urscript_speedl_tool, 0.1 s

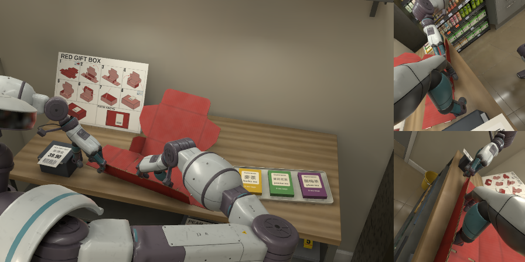R -128 1033 1098, 10 97 24, -89 -2 45, 86, tips 20 5 153, 31 112 154, 6 111 155. L -377 1013 1152, -1 100 0, -94 -1 34, 38, tips 22 -18 143, 22 -98 145, 9 -54 92. Base. Camera 1057, 1 59 81, 100 -2 0

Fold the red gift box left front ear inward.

speedl(in_tool([0.000, 0.000, 0.000, 0.00, 0.00, 0.00]), a=5) # right
rq_move(57) # right
set_thumb([0.000, 0.000, 0.000]) # right
set_index([-0.012, 0.006, 0.006]) # right
set_middle([0.000, 0.000, 0.000]) # right
speedl(in_tool([-0.150, -0.034, -0.015, -0.07, -0.03, 0.11]), a=5) # left
rq_move(172) # left
set_thumb([0.000, 0.000, 0.000]) # left
set_index([0.000, 0.000, 0.000]) # left
set_middle([0.000, 0.000, 0.000]) # left
set_base([0.000, 0.000, 0.00])
